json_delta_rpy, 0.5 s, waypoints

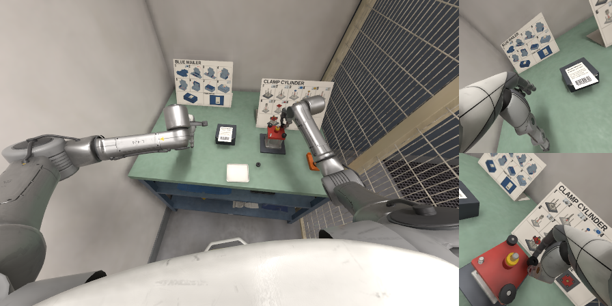R 706 -415 141, -1 1 -100, 100 5 -1, 8, tips 16 34 134, 17 70 135, 7 47 74, -11 43 66. L 643 81 209, 0 0 -100, -100 0 0, 104, tips 9 10 133, 25 -112 135, 6 -113 135, -11 -113 131. Base. Camera 128 -14 756, 57 -9 -82, -16 -99 0

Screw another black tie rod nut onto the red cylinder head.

{"right": {"position": {"x": 1.6, "y": 0.8, "z": 2.0}, "rotation": {"roll": -0.4, "pitch": -0.5, "yaw": -61.7}, "grip": 0.00, "thumb": {"thumb_x": 0.4, "thumb_y": 8.9, "thumb_z": -2.1}, "index": {"index_x": 0.8, "index_y": -9.1, "index_z": -2.6}, "middle": {"middle_x": 0.0, "middle_y": 0.0, "middle_z": -4.1}, "ring": {"ring_x": 0.0, "ring_y": 1.0, "ring_z": -4.0}}, "left": {"position": {"x": 0.4, "y": 1.1, "z": -0.4}, "rotation": {"roll": -0.1, "pitch": 0.0, "yaw": 0.0}}}
